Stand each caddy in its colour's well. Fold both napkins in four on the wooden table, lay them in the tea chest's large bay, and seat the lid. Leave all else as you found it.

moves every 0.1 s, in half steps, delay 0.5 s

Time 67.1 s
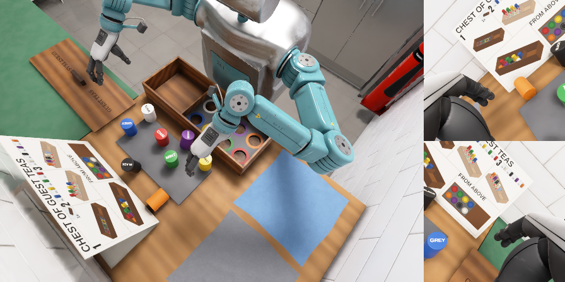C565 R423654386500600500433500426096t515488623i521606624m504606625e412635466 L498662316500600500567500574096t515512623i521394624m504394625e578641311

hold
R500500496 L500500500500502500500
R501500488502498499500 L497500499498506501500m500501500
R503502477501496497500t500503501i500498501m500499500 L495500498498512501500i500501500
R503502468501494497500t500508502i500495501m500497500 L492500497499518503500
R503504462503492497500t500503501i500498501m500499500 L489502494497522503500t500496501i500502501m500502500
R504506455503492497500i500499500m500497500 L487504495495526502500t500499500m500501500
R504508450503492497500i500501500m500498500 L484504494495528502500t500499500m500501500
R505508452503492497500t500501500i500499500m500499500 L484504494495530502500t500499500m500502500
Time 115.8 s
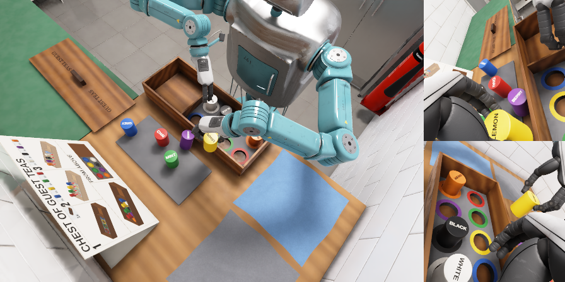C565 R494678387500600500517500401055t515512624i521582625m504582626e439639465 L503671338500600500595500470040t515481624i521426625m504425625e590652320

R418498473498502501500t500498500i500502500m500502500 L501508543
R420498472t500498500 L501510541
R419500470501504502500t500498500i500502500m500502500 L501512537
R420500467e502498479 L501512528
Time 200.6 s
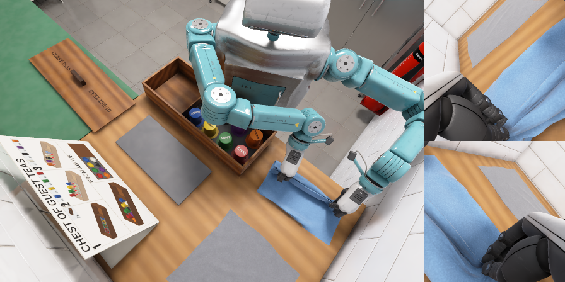C565 R568702315500600500455500411000t516545622i522554625m506553624e507646349 L608703288500600500561500579000t514462625i522451625m504453624e675658357

R495504493
R497502497500502500500 L499502498
hold
R500500500
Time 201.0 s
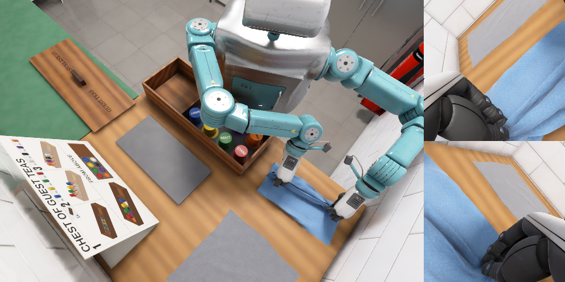C565 R565704312500600501451501413000t516545622i522554625m506553624e506649349 L606705286500600500561500579000t514462625i522451625m504453624e673660354

hold
hold
R499504498500504500500 L501502497
R499506498500510500500 L500506496
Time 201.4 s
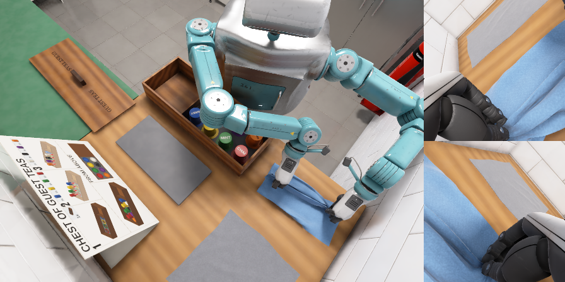C565 R565705311500600501450501414000t516545622i522554625m506553624e506649349 L605705285500600500561500579000t514462625i522451625m504453624e672660354

R499508498500512500500 L498508496500498500500
R499506498500512500500 L499508498
R499504498
hold
R500502500
hold
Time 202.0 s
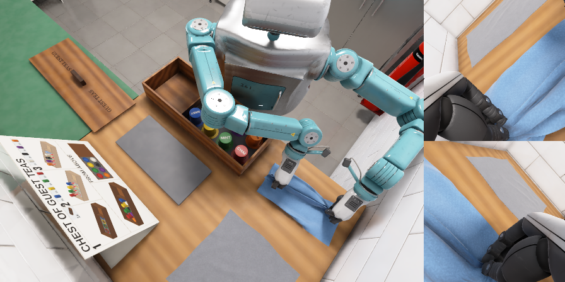C565 R565706311500600501445501417000t516545622i522554625m506553624e508650349 L605706284500600500561500580000t514462625i522451625m504453624e672661353

hold
L499502498
R500502500
R500504500 L500504500
hold
L502504499
Rt504531482 L502504499501500502500
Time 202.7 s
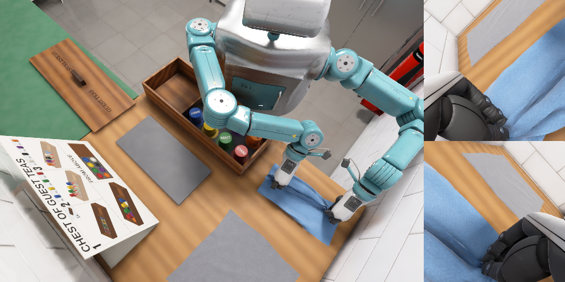C565 R565706310500600501443501418000t516545622i522554625m506553624e509651349 L605707284500600500560500580000t514462625i522451625m504453624e672661353

R499500498t503522488i498484492m499494496 L499500498t504470485i497519490m501505496
R497498497t500504498i499496498m498502500 L498496496t502489496i499502498m500495500
R496498495t499490502i499505501m498507501 L496496495t501503500i500489501m500488502
Ri498504501m499505501 L495498493t501500500i499495500m500493502
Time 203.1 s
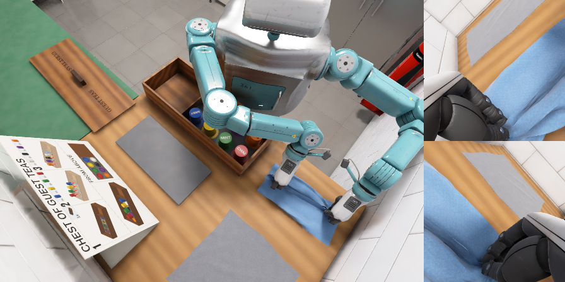C565 R565707310500600501443501418000t516545622i522554625m506553624e509651349 L605707284500600500560500580000t514462625i522451625m504453624e672661353

R498500496t500487502i499506501m499506501 Lt501508500i499491499m501490501
R498500495497500499500t500494501i500503500m500503500 L496500495t500503500i500497499m500497500
R496500495t500495500i500504500m500504500 L496500495t500508500i500493500m500493500
R497500497500500500500t500498500i500502500m500502500 L496500495t500503500i500497500m500498500
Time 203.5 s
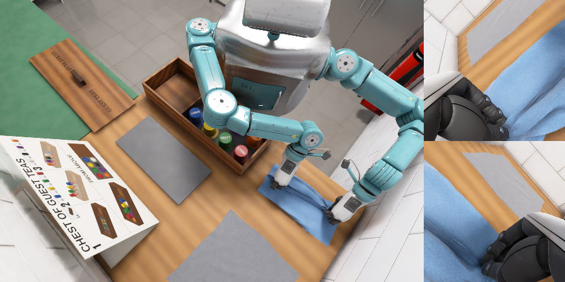C565 R564707310500600501443501418000t516544622i522555625m505554624e508651349 L605707284500600500560500580000t514461624i522448626m504450624e672662353

R498500496t500496500i500504500m500504500 L496500495t500508500i500493500m500493500
R498500496t500498500 L496500495t500503500i500498500m500498500
R497500497t500496500i500504500m500504500 L496500495t500507500i500494500m500493500
R496500495 L498500495t500503500i500498500m500497500
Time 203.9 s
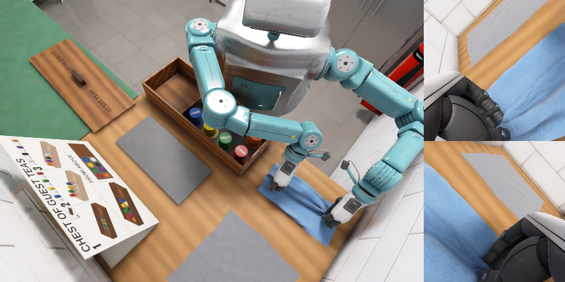C565 R564707309500600500443500418013t515532624i521561625m504561625e508651349 L604707283500600500560500580010t515465624i521440625m504440625e671662352

R498500495t500495500i500504500m500504500 L498500495t500507500i500494500m500493500
R498500496t500498500i500502500m500502500 L496500495t500503500i500497500m500498500
R497500497t500496500i500504500m500504500 L496500495t500506500i500494500m500494500
R496500495 L496500495t500503500i500497500m500498500
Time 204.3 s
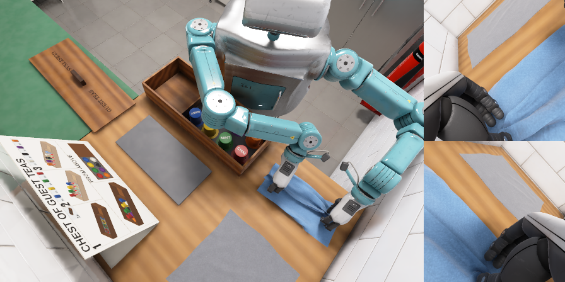C565 R563707308500600500442500418020t515529624i521564625m504565625e507651349 L603707282500600500560500580022t515472624i521435625m504435625e670663350

Rt500495500i500505500m500505500 L496500495t500506500i500494500m500494500
R497500497t500498500i500502500m500502500 L496500495t500503500i500497500m500498500
R496500495t500495500i500504500m500504500 L496500495t500506500i500494500m500494500
Rt500498500i500502500m500502500 L496500495t500502500i500498500m500498500
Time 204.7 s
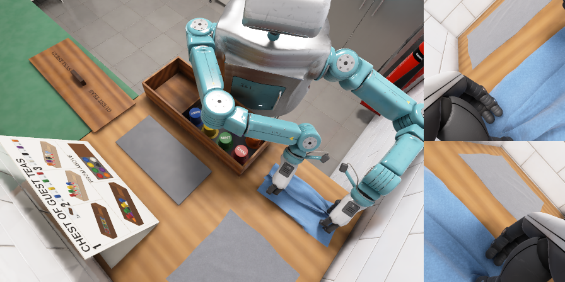C565 R563707307500600500443500418028t515525624i521568625m504568625e507651349 L602707281500600500560500580033t515477624i521429625m504429625e669663349

R498500495t500495500i500505500m500505500 L498500495t500506500i500494500m500494500
Rt500498500i500502500m500502500 L498500495t500502500i500498500m500498500
R496500495t501495500i500505500m500505500 L496500495t500506500i500494500m500494500
Rt501498500i500502500m500502500 L496500495t500502500i500499500m500498500
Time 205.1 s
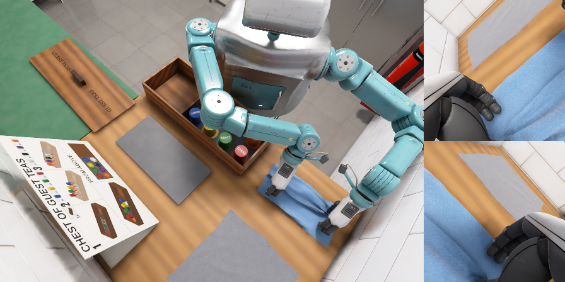C565 R562707307500600500443500418036t515521624i521573625m504573625e506651349 L601707280500600500560500580043t515482624i521424625m504424625e668664348

R497500497t500495500i500505500m500505500 L496500495t500507500i500494500m500494500
R498500496t500498500i500502500m500502500 L496500495t501502500i500499500m500499500
R498500495t500494500i500505500m500505500 L498500495t501507500i500494500m500494500
R496500495t500498500i500502500m500501500 L498500495t500501500i500498500m500498500
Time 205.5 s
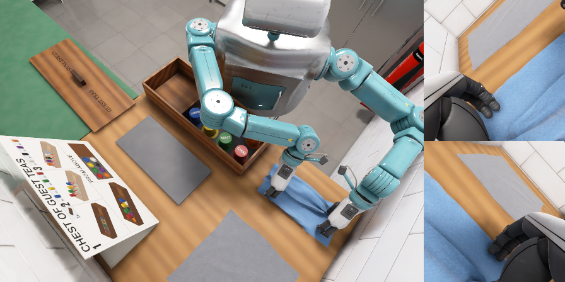C565 R561707306500600500442500418044t515518624i521577625m504577625e506651349 L601707278500600500560500580053t515487624i521419625m504419625e667664347

R497500497t500494500i500505500m500505500 L496500495t500506500i500493500m500493500
R498500496t500498500i500502500m500502500 L496500495t500501500i500498500m500498500
R498500496t500495500i500505500m500505500 L496500495t500507500i500494500m500494500
R497500497 Li500495500m500495500
